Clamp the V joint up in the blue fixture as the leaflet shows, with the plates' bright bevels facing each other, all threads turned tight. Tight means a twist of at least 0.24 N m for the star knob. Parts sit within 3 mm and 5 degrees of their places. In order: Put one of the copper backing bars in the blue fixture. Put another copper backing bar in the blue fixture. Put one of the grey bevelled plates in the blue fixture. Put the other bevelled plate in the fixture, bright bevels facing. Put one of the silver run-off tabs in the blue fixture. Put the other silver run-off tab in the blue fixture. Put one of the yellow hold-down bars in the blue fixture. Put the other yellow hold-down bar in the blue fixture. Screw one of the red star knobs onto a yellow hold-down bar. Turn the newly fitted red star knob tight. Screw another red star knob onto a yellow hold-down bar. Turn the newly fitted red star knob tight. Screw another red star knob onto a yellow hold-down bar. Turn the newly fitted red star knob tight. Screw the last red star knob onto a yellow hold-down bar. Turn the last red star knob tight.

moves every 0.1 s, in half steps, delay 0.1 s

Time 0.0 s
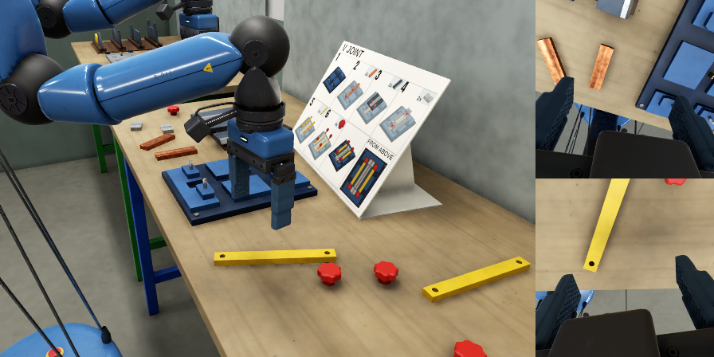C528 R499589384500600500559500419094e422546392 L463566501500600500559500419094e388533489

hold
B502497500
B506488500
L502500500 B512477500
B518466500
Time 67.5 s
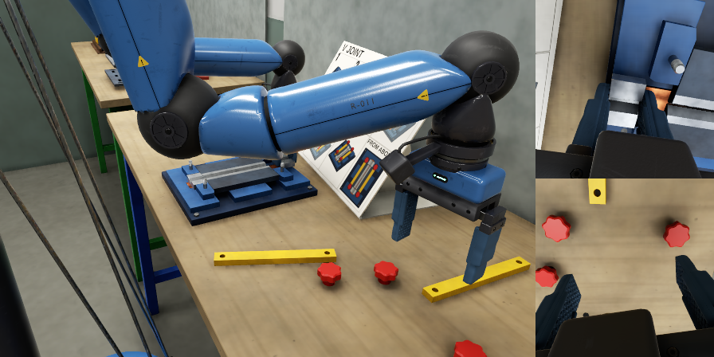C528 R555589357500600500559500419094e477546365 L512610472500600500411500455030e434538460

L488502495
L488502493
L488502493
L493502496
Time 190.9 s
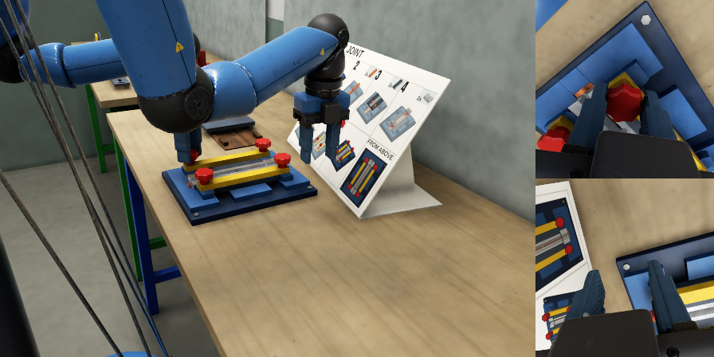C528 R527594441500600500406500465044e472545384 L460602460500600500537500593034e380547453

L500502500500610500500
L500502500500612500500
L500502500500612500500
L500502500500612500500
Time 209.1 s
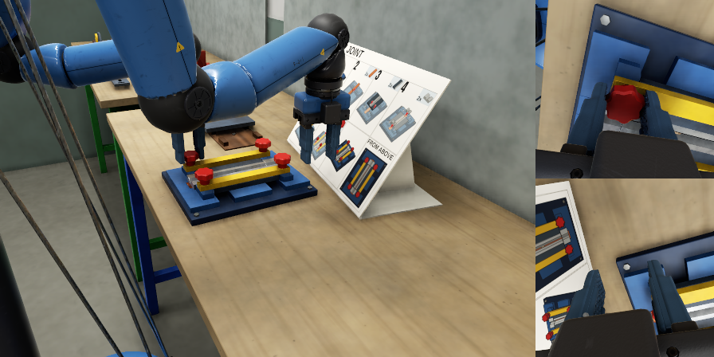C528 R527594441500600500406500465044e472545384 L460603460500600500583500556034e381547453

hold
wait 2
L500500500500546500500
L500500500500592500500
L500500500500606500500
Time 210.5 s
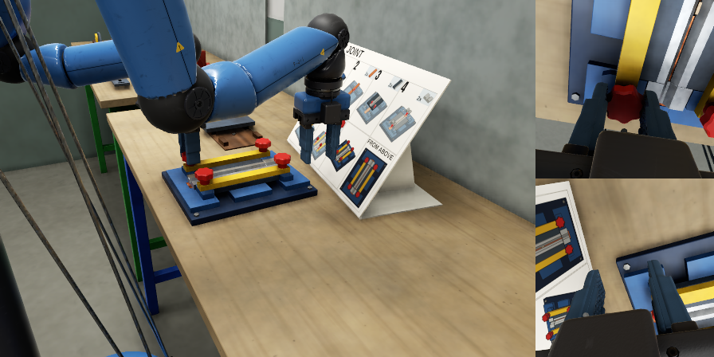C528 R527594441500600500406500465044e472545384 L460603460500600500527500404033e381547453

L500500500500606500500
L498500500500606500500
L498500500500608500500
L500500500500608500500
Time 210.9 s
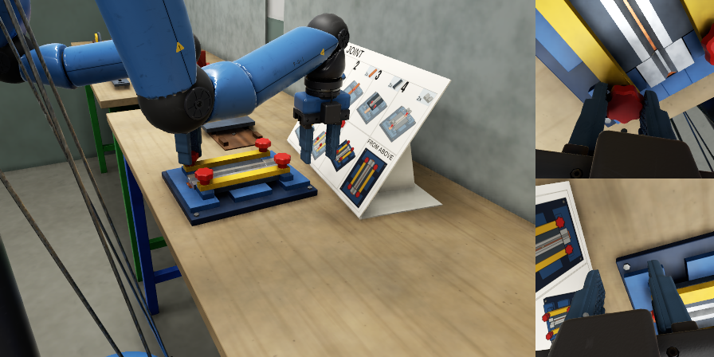C528 R527594441500600500406500465044e472545384 L460603460500600500457500410033e381547453

L500500500500604500500
L500500500500586500500
L500500500500566500500
L500500500500556500500
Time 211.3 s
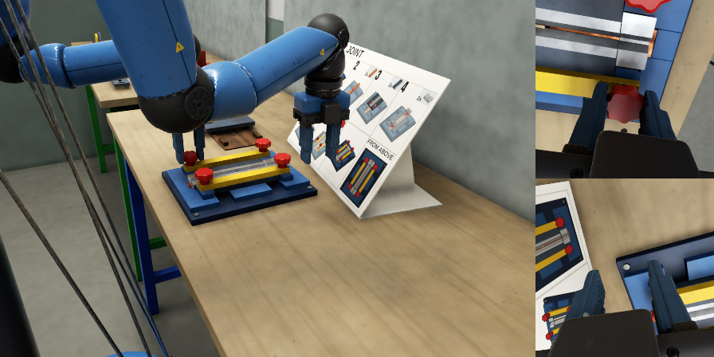C528 R527594441500600500406500465044e472545384 L460603460500600500405500469033e380547453

L500500500500554500500
L500500500500554500500
L500500500500556500500
L500500500500556500500
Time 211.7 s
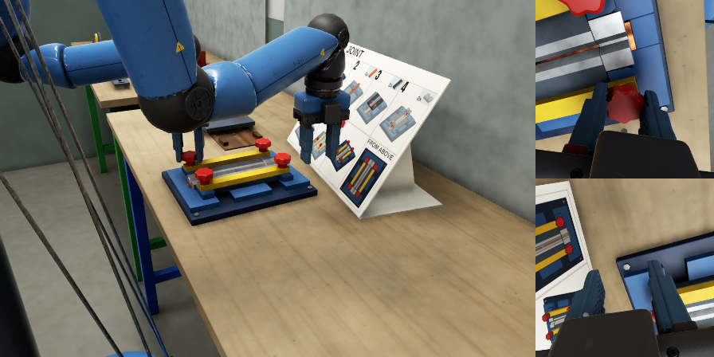C528 R527594441500600500406500465044e472545384 L460603460500600500400500504033e381547453

L500500500500556500500
L500500500500556500500
L500500500500554500500
L500500500500536500500
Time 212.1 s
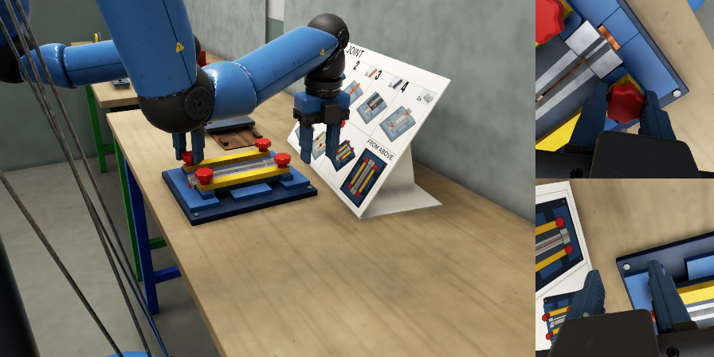C528 R527594441500600500406500465044e472545384 L460603460500600500412500547033e381547453

hold
hold
L500500500500508500511
hold
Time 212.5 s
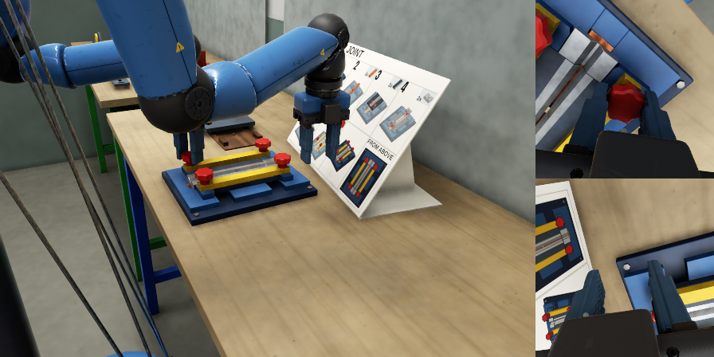C528 R527594441500600500406500465044e472545384 L460603460500600500416500555033e381547453

hold
hold
L500498500
L500490500
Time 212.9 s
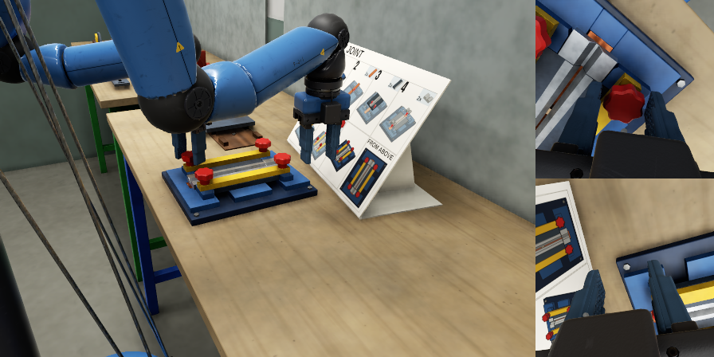C528 R527594441500600500406500465044e472545384 L460603460500600500418500557044e381547453

L498480499
L492466494
L483454488500500500526
L465446473
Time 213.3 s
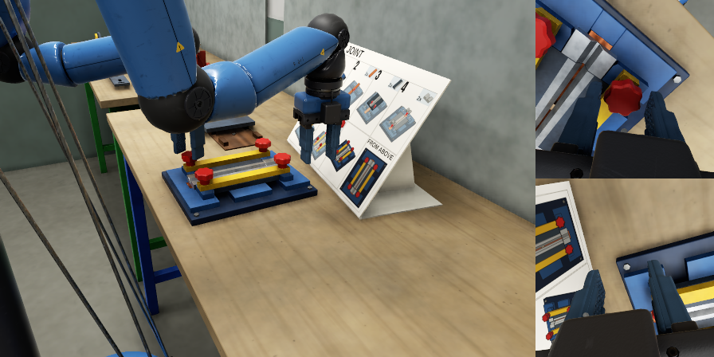C528 R527594441500600500406500465044e472545384 L459597459500600500418500558044e379547453

L448444461
L440448455
L440456455
L453470466
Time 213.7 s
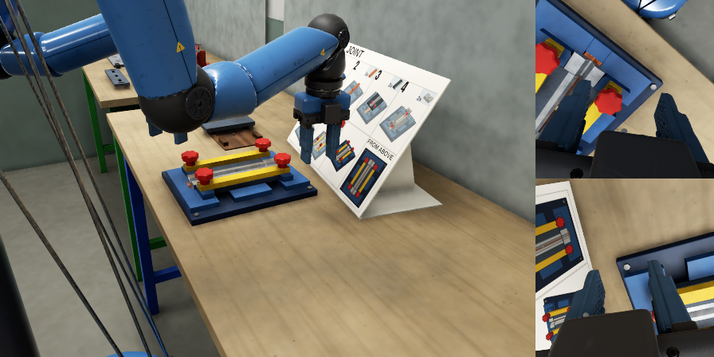C528 R527594441500600500406500465044e472545384 L448586450500600500418500558070e369545456

L470482478
L487492489
L497498497
hold
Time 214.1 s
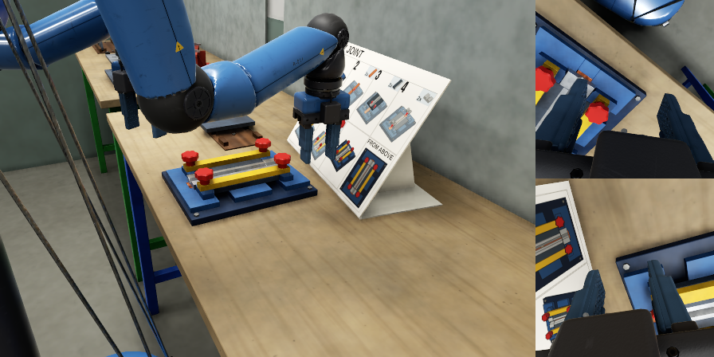C528 R527594441500600500406500465044e472545384 L442582446500600500418500558070e366544458

hold
R490500511500492500506
R479500525500484500500
R466500547500470500500
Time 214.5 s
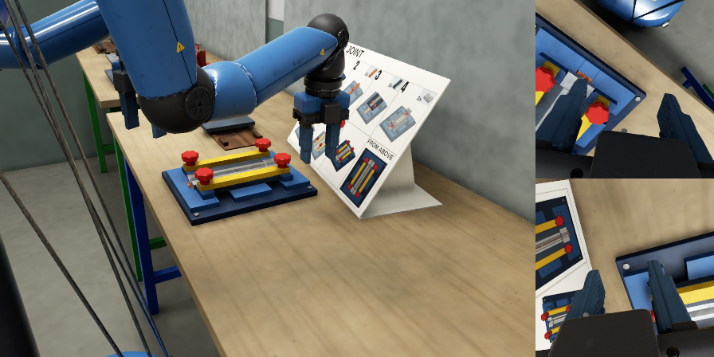C528 R526594443500600500408500461044e472545385 L442582446500600500418500558070e366544458

R454500564500458500500
R442500577500452500500
R437500583500448500500
R436500585500444500500
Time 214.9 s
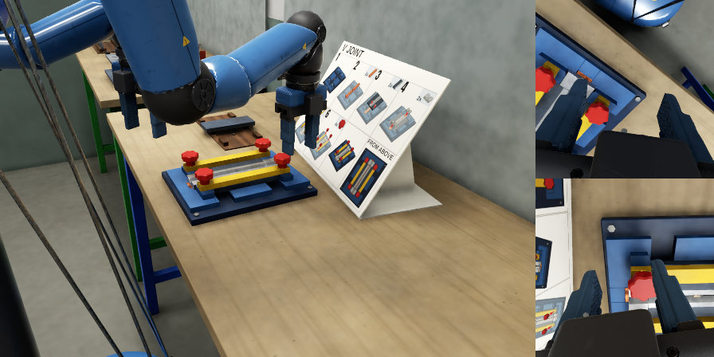C528 R515594458500600500425500433050e472543393 L442582446500600500418500558070e366544458

R437500583500446502500
R445504571500454502500
R456508558502462500500
R472510538502476500500
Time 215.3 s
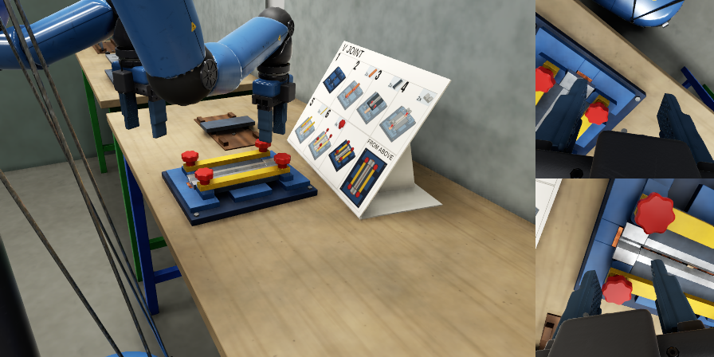C528 R503595474500600499453499412050e471540401 L442582447500600500418500558070e366544458

R486508520500488502500
R493504506500494502500
hold
R500500500
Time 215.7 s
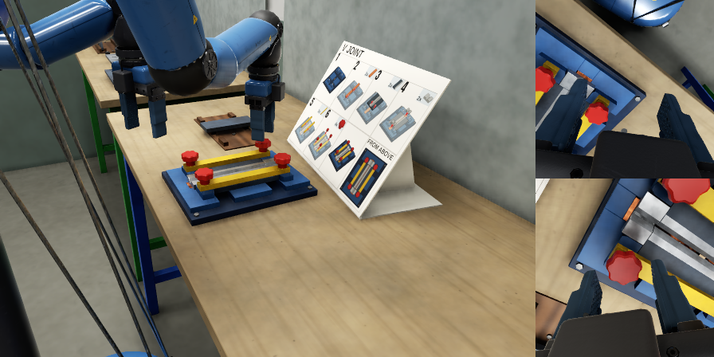C528 R499596479500600500465499406050e471539405 L442582447500600500418500558070e366544458

hold
hold
R502506500
R502512500
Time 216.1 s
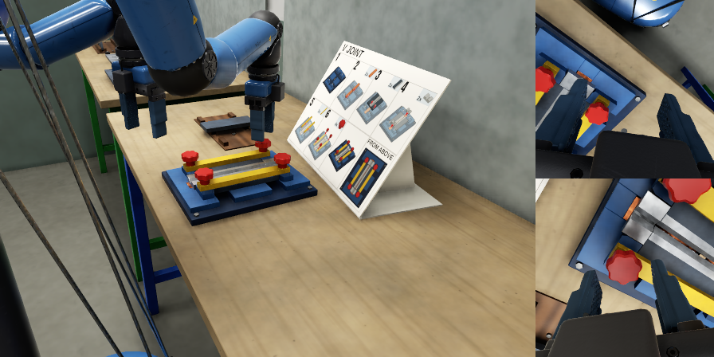C528 R499597479499600500465500406050e471539405 L442582446500600500418500558070e366544458

R500520500
R500526500
R500522500
R500514500
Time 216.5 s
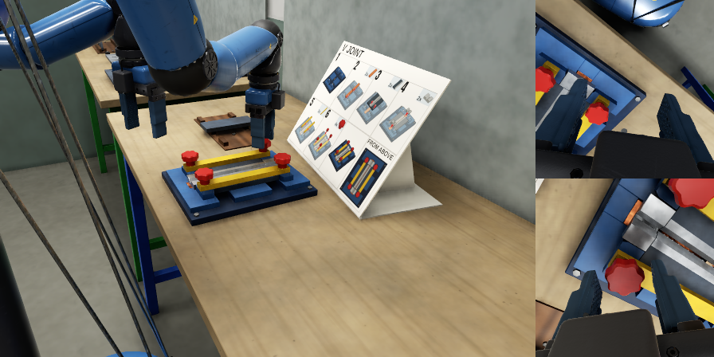C528 R499602479499600500465500406050e471539405 L442582446500600500418500558070e366544458

hold
hold
R500500500500502500460
R500500500500502500460
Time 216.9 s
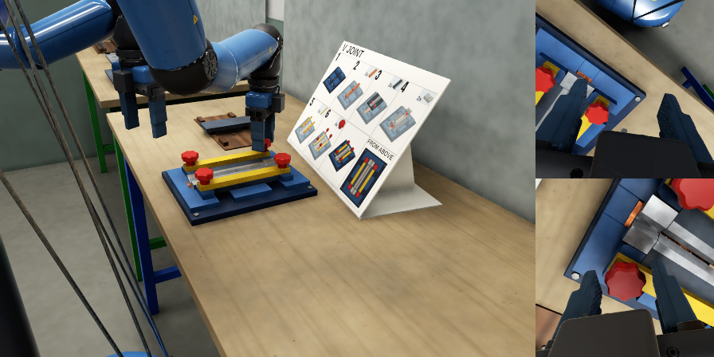C528 R499603479499600500464500407050e471539405 L442582446500600500418500558070e366544458

R500500500500500500460
hold
hold
R500500500500500500464
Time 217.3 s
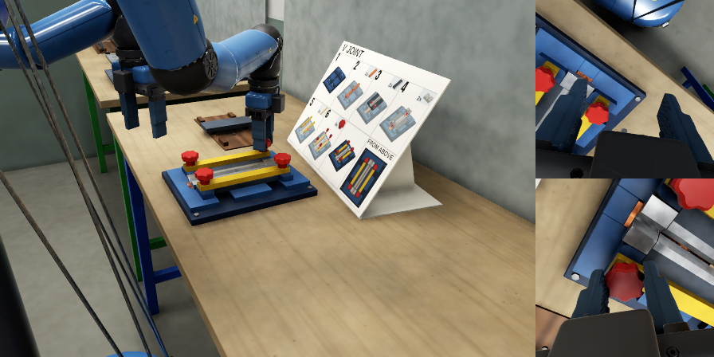C528 R500603479499600500464500407034e471539405 L442582446500600500418500558070e366544458

hold
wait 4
R500500500500520500500
R500498500500538500500
R500498500500548500500
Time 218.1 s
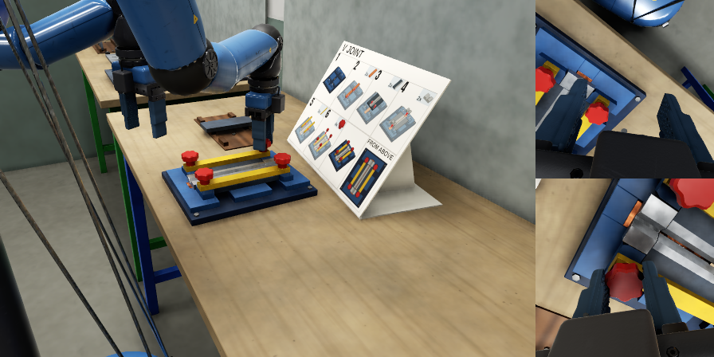C528 R500603479499600500456500410034e471539405 L442582446500600500418500558070e366544458

R500498500500548498500
R500498500500532498500
hold
hold
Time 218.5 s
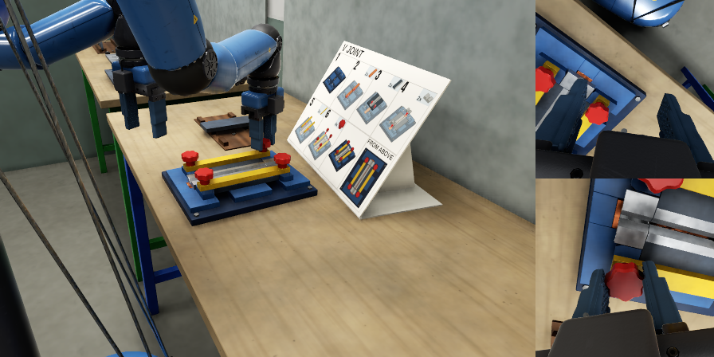C528 R499603479500600500437500423035e471539405 L442582447500600500418500558070e366544458

hold
hold
R500500500500504500510
hold
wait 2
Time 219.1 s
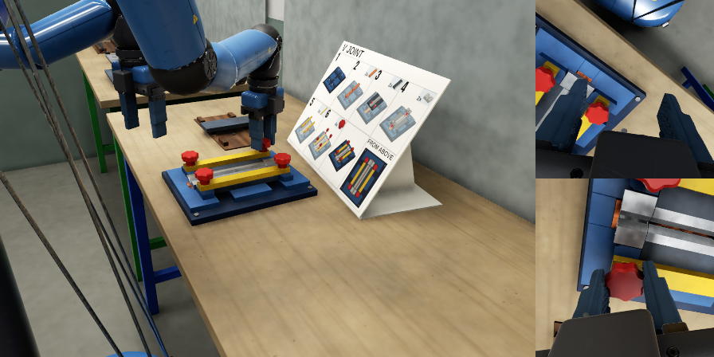C528 R500603479500600500436500423040e471539405 L442582446500600500418500558070e366544458

hold
hold
R500494498
R500486498
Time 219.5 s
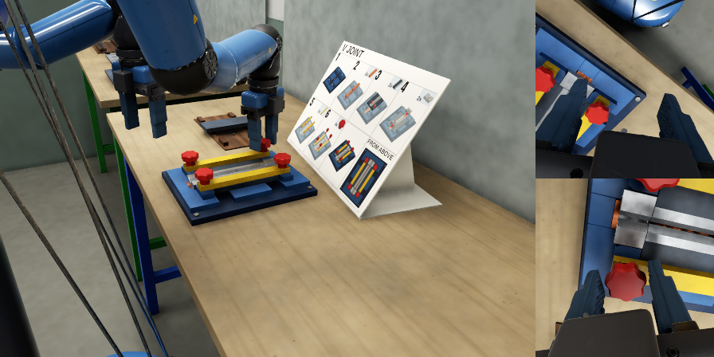C528 R500603479500600500435500424044e471539405 L442582446500600500418500558070e366544458

R499474502
R496458507
R489442515500500500526
R480432527
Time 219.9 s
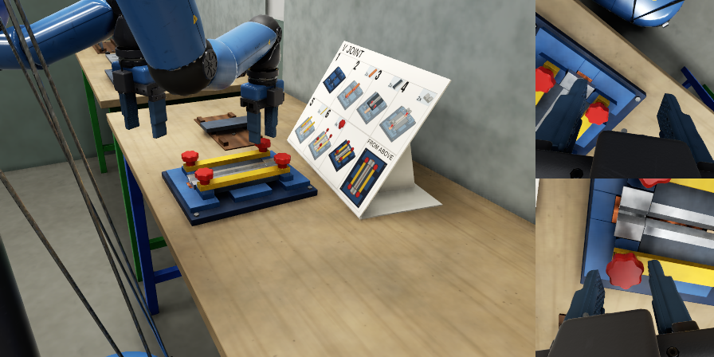C528 R499597480500600500435500424044e471539405 L442582446500600500418500558070e366544458

R472430538
R467434543
R470446538
R479462525
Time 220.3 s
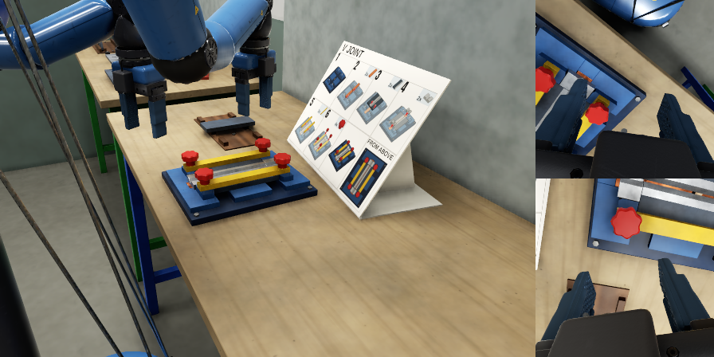C528 R493581489500600500435500424070e470534414 L442582446500600500418500558070e366544458

R491478513
R497492505
hold
hold
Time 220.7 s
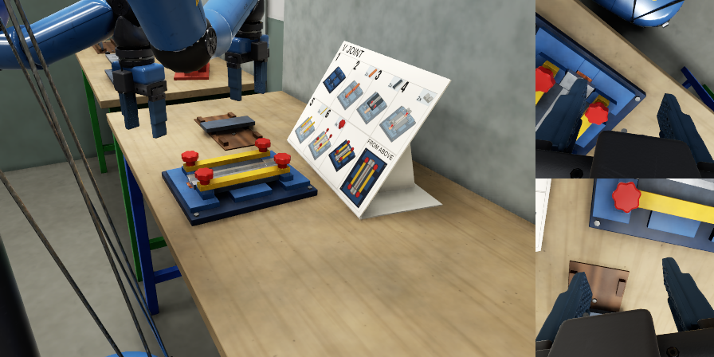C528 R491577492500600500435500424070e470533416 L442582446500600500418500558070e366544458

hold
hold
hold
hold
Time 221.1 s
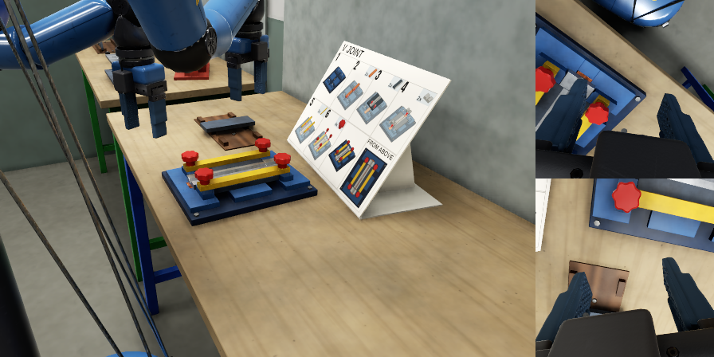C528 R491577492500600500435500424070e470533416 L442582447500600500418500558070e366544458

hold
hold
hold
hold
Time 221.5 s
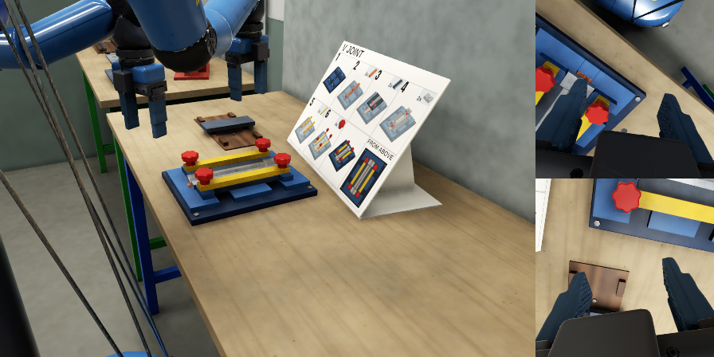C528 R491577491500600500435500424070e470533416 L442582446500600500418500558070e366544458

hold
hold
hold
hold
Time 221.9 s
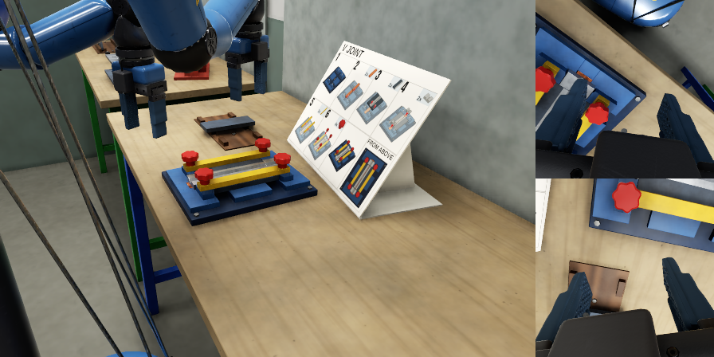C528 R491577492500600500435500424070e470533416 L442582446500600500418500558070e366544458

done
